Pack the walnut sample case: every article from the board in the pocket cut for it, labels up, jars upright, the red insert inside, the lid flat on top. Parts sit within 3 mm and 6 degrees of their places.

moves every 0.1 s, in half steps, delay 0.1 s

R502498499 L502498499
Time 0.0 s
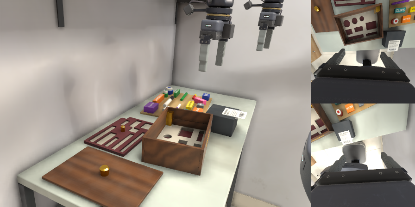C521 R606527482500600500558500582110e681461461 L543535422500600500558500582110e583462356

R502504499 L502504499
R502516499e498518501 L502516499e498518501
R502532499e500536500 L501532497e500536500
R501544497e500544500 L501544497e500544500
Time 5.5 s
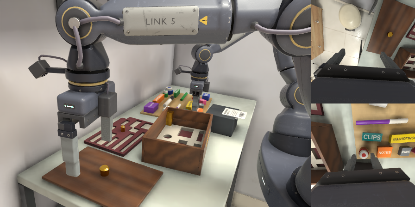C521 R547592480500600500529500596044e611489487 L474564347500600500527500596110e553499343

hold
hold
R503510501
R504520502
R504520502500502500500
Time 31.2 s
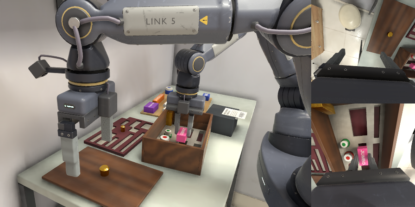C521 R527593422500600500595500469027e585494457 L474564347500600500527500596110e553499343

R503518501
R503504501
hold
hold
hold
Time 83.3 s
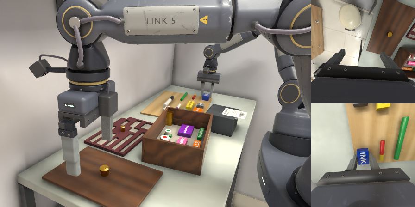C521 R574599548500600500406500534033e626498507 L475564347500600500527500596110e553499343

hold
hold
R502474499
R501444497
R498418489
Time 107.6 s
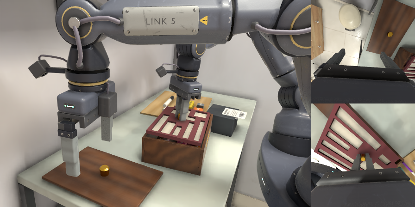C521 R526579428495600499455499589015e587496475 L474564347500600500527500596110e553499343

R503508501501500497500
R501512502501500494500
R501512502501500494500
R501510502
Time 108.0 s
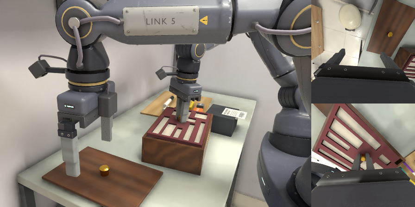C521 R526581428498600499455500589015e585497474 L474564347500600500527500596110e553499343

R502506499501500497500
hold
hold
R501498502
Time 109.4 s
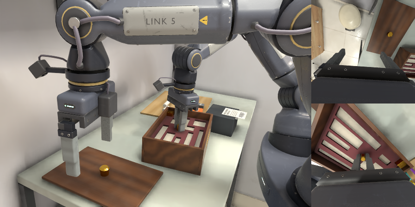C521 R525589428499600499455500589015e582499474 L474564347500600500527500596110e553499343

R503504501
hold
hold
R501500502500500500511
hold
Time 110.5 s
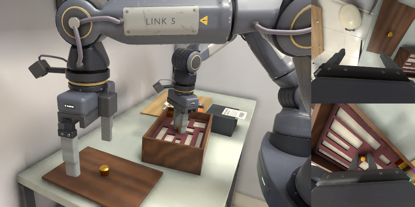C521 R525590428499600500455500589026e581500474 L474564347500600500527500596110e553499343

hold
R503474501
R503448505500498500500
R500436523500492500500
R497442549500486500505
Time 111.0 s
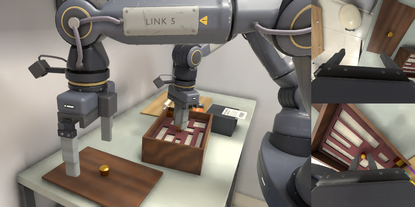C521 R525583429499600499454500589026e585497475 L474564347500600500527500596110e553499343

R496458580500482500500
R495478602500478500500
R493492610500478500500
R492498613500478500500e522510550
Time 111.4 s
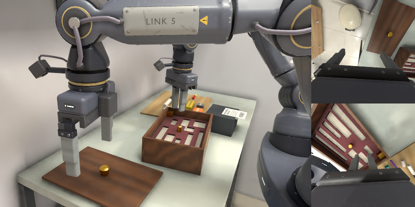C521 R524575447499600499441500581031e592496484 L474564347500600500527500596110e553499343

R491500611501478502500e518512548
R492502613501478502500
R493506610502478499500
R492512613502478499500
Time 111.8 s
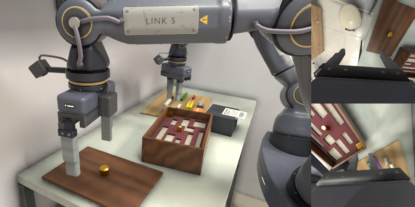C521 R522576471499600499429500570031e596499494 L475564347500600500527500596110e553499343

R492522609500478500500
R493532603500478500500
R494544586501478502500
R495552564501480502500
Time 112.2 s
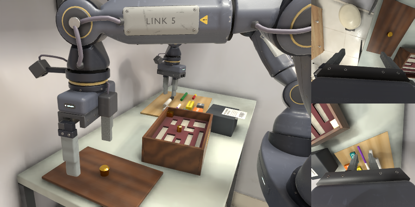C521 R520582494500600499418501557031e596505501 L474564347500600500527500596110e553499343

R499546536501486502500
R501534513500490500500
R502518503
hold
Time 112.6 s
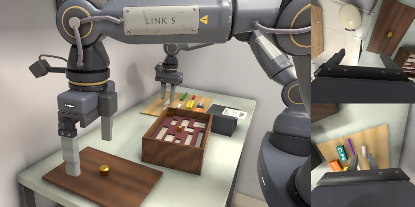C521 R519591501500600499413501549031e594508504 L475564347500600500527500596110e553499343

R502498499
hold
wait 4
R501498497
hold
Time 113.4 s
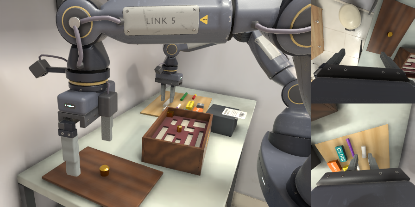C521 R519591501500600499413500549031e594508504 L475564347500600500527500596110e553499343

hold
hold
R501522502503500501500
R499542503503502501500
R498544501
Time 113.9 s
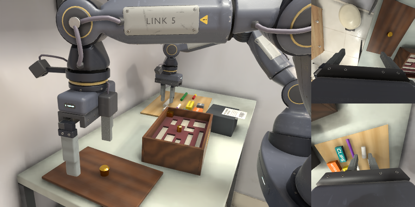C521 R519595501500600500413500549031e592510504 L475564347500600500527500596110e553499343

R498532501500500500483
R500520500
R503508501
R503502501
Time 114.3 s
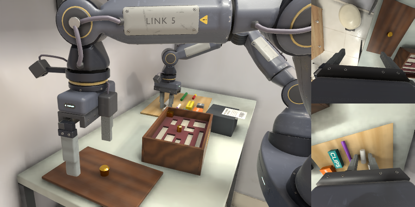C521 R518601502500600500413500549031e591512505 L474564347500600500527500596110e553499343

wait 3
R502500499500500500497
hold
hold
R502476499
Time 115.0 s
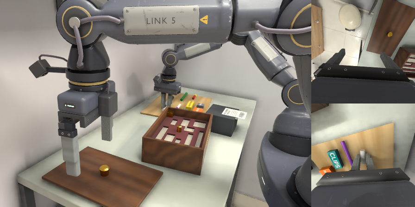C521 R518601502500600500413500549016e591512505 L475564347500600500527500596110e553499343

R502452499e512488497
R501426494500498500500e517482494
R502412487498496501500
R505414462497492502500
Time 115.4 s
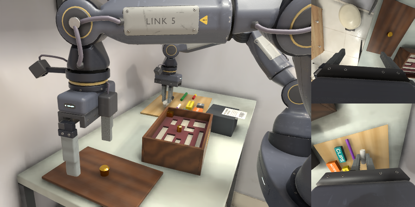C521 R519587500500600500412500548016e594507503 L475564347500600500527500596110e553499343

R506424437497490502500
R508446418496490500500
R508466403496490500500
R510484398497490502500
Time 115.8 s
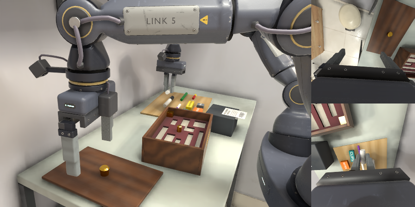C521 R520575483499600497409500541016e597501498 L475564347500600500527500596110e553499343

R511492397495490503500
R512498394494490501500
R510504398494490501500
R507514397495490503500
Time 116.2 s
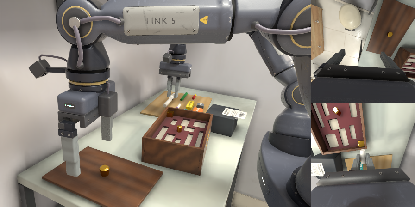C521 R522575461498600493406500534016e595499493 L474564347500600500527500596110e553499343

R508524406495492503500e471508483
R507542435497492502500e470516493
R503554470
R500548488498498501500
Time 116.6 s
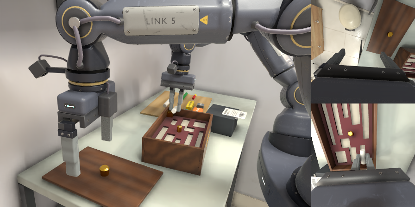C521 R522583446497600491404499529016e589501490 L474564347500600500527500596110e553499343

R500534496
R502516499
hold
hold
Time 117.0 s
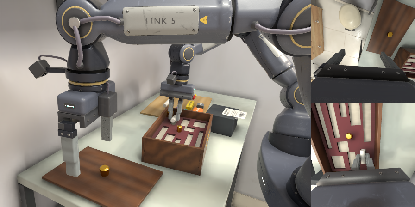C521 R522588446496599490404499529016e587503490 L474564347500600500527500596110e553499343

hold
hold
hold
R501498502
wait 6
R503500501500502500500
R504500502
R504504502
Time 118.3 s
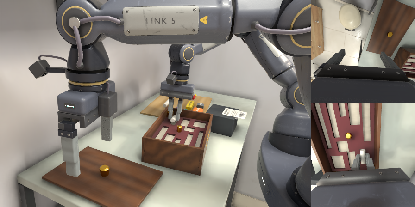C521 R522588446496599490405499530016e587503490 L474564347500600500527500596110e553499343

R501508502
R502506503
R503502505
R504500502505500497500
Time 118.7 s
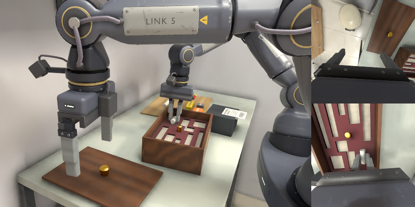C521 R522589447496599490405499530016e587503491 L474564347500600500527500596110e553499343

R503502501511500495500
R502504499514500496500
R502504499512500497500
hold
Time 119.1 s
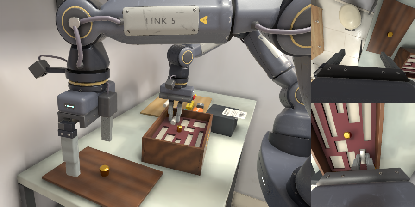C521 R522590446500600499405500530016e584503487 L474564347500600500527500596110e553499343

R503500501502500499500
hold
hold
R500498500500500500503
hold
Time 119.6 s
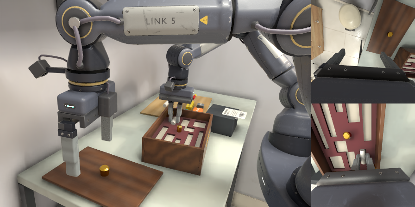C521 R522590446500600500405500530016e584503486 L474564347500600500527500596110e553499343

hold
hold
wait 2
R503474501
R505448504
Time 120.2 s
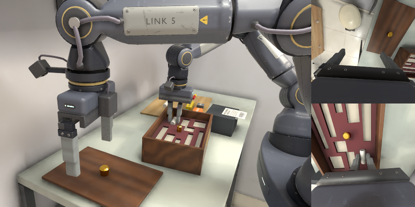C521 R522589446500600500405500530019e584503486 L474564347500600500527500596110e553499343

R511436521
R517440543500502500509
R526458573
R533478595
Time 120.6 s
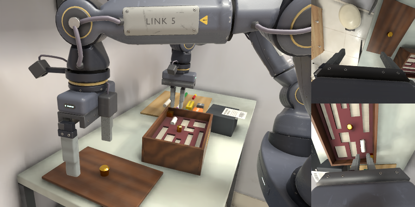C521 R526577456500600500405500531019e594498489 L474564347500600500527500596110e553499343

R536492604
R539496605500502500500
R539498605
R539500608
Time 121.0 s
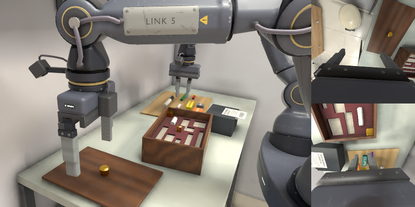C521 R534575479500600500405500532028e607495496 L475564347500600500527500596110e553499343

R537500606e544500522
R537500606500502500500e541500521
R538498603e536500516
R539498605
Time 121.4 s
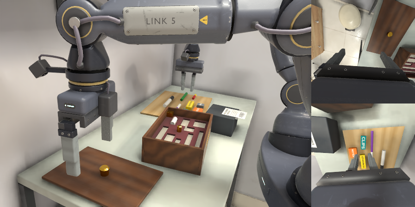C521 R542576502500600499405500532028e617494500 L475563347500600500527500596110e553499343

R537500606502502499500
R537502602
R537506606
R537512606501502502500
